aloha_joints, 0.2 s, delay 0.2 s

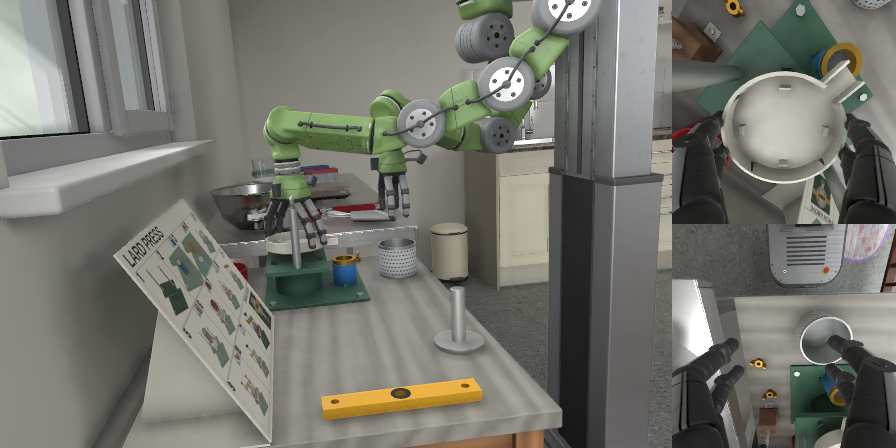R joints -12 -48 74 88 118 150 40, 353 -140 153, 0 0 -100, 0 100 0, 100, tips 18 -58 146, 18 58 147, -18 58 147, -18 -58 147. L joints -21 39 19 42 137 123 114, 614 -11 128, -1 1 -100, -71 71 1, 126, tips 19 72 147, 18 -70 147, -18 -70 147, -18 71 147. Torso joints 757. Base. Camera 610 1153 399, -8 -98 -21, -99 10 -7
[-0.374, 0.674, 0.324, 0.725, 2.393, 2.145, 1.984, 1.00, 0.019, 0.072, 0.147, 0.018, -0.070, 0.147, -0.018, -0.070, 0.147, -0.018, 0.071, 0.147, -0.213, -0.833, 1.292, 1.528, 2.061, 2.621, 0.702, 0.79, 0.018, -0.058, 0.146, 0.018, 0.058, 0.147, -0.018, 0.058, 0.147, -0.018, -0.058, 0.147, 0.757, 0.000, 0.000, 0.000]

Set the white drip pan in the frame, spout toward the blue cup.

[-0.369, 0.676, 0.321, 0.745, 2.382, 2.179, 1.959, 0.88, 0.018, 0.046, 0.152, 0.019, -0.029, 0.151, -0.017, -0.032, 0.151, -0.017, 0.029, 0.151, -0.213, -0.857, 1.344, 1.512, 2.034, 2.652, 0.676, 0.79, 0.018, -0.058, 0.146, 0.018, 0.058, 0.147, -0.018, 0.058, 0.147, -0.018, -0.058, 0.147, 0.747, 0.000, 0.000, 0.000]
